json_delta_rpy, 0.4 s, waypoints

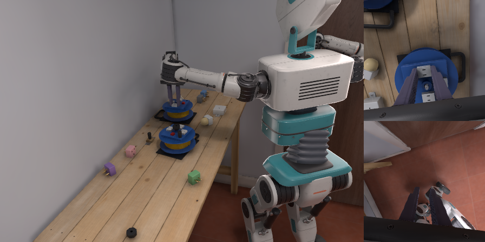R 329 -259 159, 0 0 -100, -87 -50 1, 25. L 518 434 105, 0 0 -100, 56 83 0, 31. Base. Camera -961 732 794, 86 -19 -47, -25 -97 -7

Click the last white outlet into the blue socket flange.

{"right": {"position": {"x": -0.1, "y": 0.0, "z": 0.4}}, "left": {"position": {"x": 0.4, "y": -0.2, "z": 3.1}, "grip": 0.00}, "base": {"forward": -0.1, "left": 0.0, "turn_left": 0.0}}
